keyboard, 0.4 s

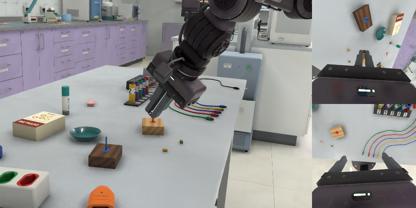R 97 91 1018, 0 100 0, 11 0 99, 110. L 7 207 714, -41 81 43, -66 -59 47, 7. Camera 313, 1 26 96, 100 -5 0

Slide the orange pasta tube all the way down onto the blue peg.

L> a42 r2 s18 k26 e16 j18 x1
